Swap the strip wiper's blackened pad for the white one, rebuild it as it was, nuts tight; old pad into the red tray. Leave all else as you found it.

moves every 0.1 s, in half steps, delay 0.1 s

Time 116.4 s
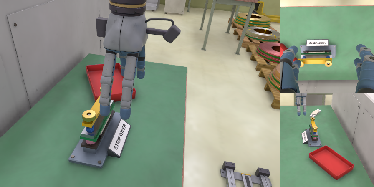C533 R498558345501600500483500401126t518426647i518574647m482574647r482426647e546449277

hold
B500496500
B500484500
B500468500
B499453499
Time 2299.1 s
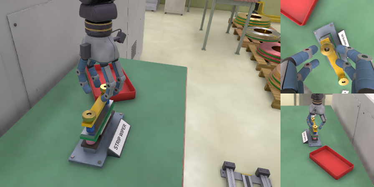C533 R481576372500600500583500445038t519473646i518527646m482526647r482473647e537456321

Rt500504500i500495500m500495500r500505500
Rt500504500i500495500m500495500r500505500
Rt500499500i500495500m500495500r500505500
Rt500503499i500497499m500497499r500503499
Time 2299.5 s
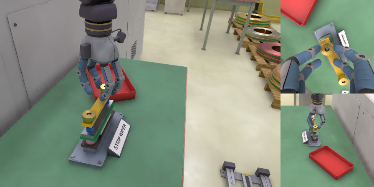C533 R481576372500600500583500445027t519479647i518522647m482520647r482479647e537456321

Rt500508498i500491497m500492497r500508497
Rt500513496i500485495m500487495r500513495
Ri500485494m500488495r500512495
R502500500500496500500t500513496i500483494m500490497r500510497
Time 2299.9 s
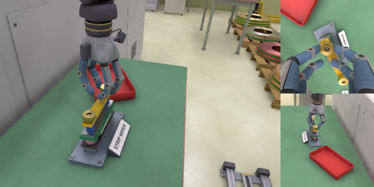C533 R481576372500600500583500445025t519480647i518521646m482511643r482489643e537456322

R502500500500486500500
R506500497500470500500m500498500r500503500
R508500497500450500500t499512496i500485495m500499500r500501500
R512500497500426500500t499510497i500488497m500502501r500498501
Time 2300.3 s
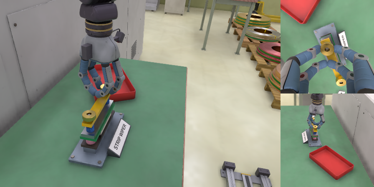C533 R481576372500600500591500458024t519480647i518520646m482507642r482493642e537456321

R514500498500402500500t499508497i500491497m500504501r500496501
R516500500502388500500t499506498i500493498m500506502r500494502
R518500502502382500500t499505498i500494498m500506502r500493502
R517500506500382500500
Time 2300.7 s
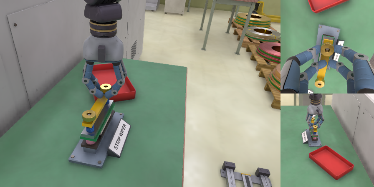C533 R484576372500600500599500514024t519480647i518521647m482510643r482490643e538455321

R515500510500382500500t500508498i500489497m500499500r500501500
R512500515500382502500t500511496i500485495m500493497r500507497
R510498515502380502500t500512496i500482494m500491496r500510496
R506500517502380500500i500483494r500507497
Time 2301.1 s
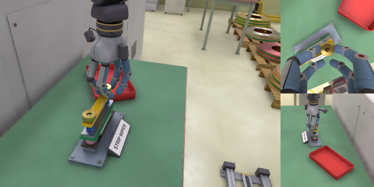C533 R487576374500600500548500588024t519480647i518521646m482510643r482490643e540455322

R502498518502380500500t499510497i500486496m500499500r500501500
R498500518500382500500t499508497i500487496m500502501r500498501
R498500516500382500500t499507498i500490497m500504502r500496502
R492500515502380500500t499506498i500491497m500505502r500495502
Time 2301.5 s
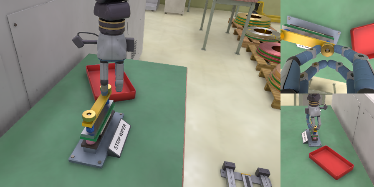C533 R488576377500600500468500595024t519480647i518521647m482508643r482492643e540456324

R490500515502380500500i500492498m500505502r500495502
R487500512502380500500t499505498i500494498m500505501r500495501
R483500508500382500500t500504499i500494498m500504501r500496501
R483498506502382500500t500505498i500493498m500501500r500499500
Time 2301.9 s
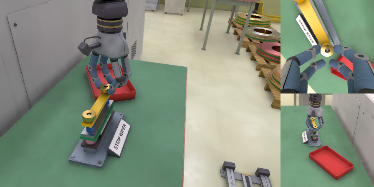C533 R485576379500600500413500549025t519480647i518521647m482513644r482487645e538457325

R482500500500382500500
R482500498502380502500t499508497i500491497m500497499r500503499
R481500494500380502500t499510497i500489496m500495498r500505498
R485498490502382500500t499507498i500492498m500499500r500501500
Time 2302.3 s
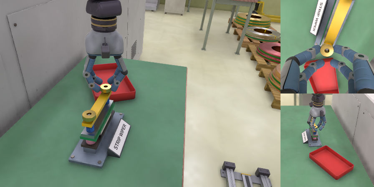C533 R482576380500600500409500460025t519480647i518520646m482513644r482487644e536458326

R485500490502382500500t499508498i500492498m500499500r500501500
R488500485502382500500t499507498i500493498m500502501r500498501
R490500485500382502500t499508498i500492498m500501500r500499500
R496500480500382500500t500507498i500494498
